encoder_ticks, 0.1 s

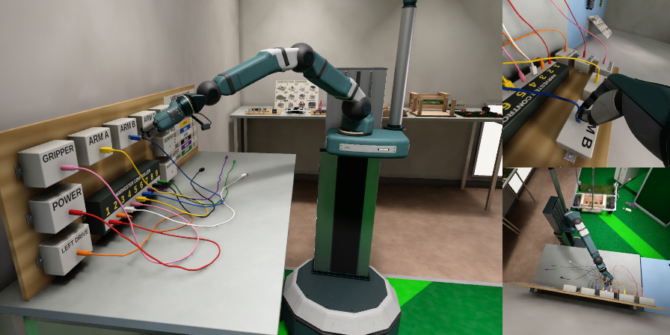R joints 48 50 62 1 -71, 595 -634 271, 1 -87 -49, 100 2 0, 0, tips 16 37 125, 17 51 126, 6 44 66. Torso joints 635. Base. Camera 1490 -99 491, -93 -21 -31, -22 97 -1
2595,2619,2754,2062,1238,0,16,37,125,17,51,126,6,44,66,635,0,0,2048

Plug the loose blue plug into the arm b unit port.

2610,2637,2724,2074,1238,0,17,55,118,20,36,119,6,44,64,635,0,0,2048
